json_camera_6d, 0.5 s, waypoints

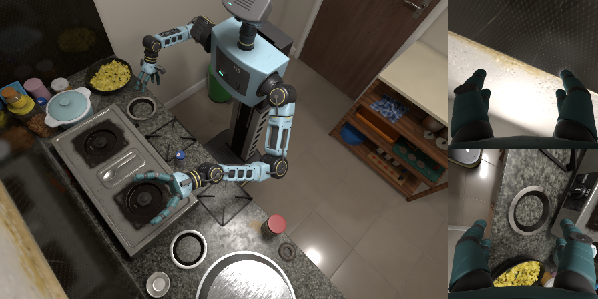R -408 -343 1352, -27 75 61, -39 50 -78, 112, tips 19 -66 131, 19 66 131, -19 66 131, -19 -66 131. L -217 140 715, -78 28 -57, 41 91 -11, 112, tips 19 66 131, 19 -66 131, -19 -66 131, -19 66 131. Base. Camera 2038, 7 -45 -89
{"right": {"position": [-0.408, -0.343, 1.352], "rotation": [0.881, 0.446, -0.155, -0.388, 0.495, -0.778], "gripper": 0.112, "thumb": [0.019, -0.066, 0.131], "index": [0.019, 0.066, 0.131], "middle": [-0.019, 0.066, 0.131], "ring": [-0.019, -0.066, 0.131]}, "left": {"position": [-0.217, 0.140, 0.715], "rotation": [-0.481, 0.316, 0.818, 0.409, 0.906, -0.110], "gripper": 0.112, "thumb": [0.019, 0.066, 0.131], "index": [0.019, -0.066, 0.131], "middle": [-0.019, -0.066, 0.131], "ring": [-0.019, 0.066, 0.131]}, "base": [0.000, 0.000, 0.000]}

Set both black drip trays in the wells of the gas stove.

{"right": {"position": [-0.408, -0.342, 1.351], "rotation": [0.881, 0.446, -0.155, -0.387, 0.495, -0.778], "gripper": 0.112, "thumb": [0.019, -0.066, 0.131], "index": [0.019, 0.066, 0.131], "middle": [-0.019, 0.066, 0.131], "ring": [-0.019, -0.066, 0.131]}, "left": {"position": [-0.154, 0.308, 0.960], "rotation": [-0.566, -0.659, 0.495, 0.594, 0.090, 0.799], "gripper": 0.112, "thumb": [0.019, 0.066, 0.131], "index": [0.019, -0.066, 0.131], "middle": [-0.019, -0.066, 0.131], "ring": [-0.019, 0.066, 0.131]}, "base": [0.000, 0.000, 0.000]}
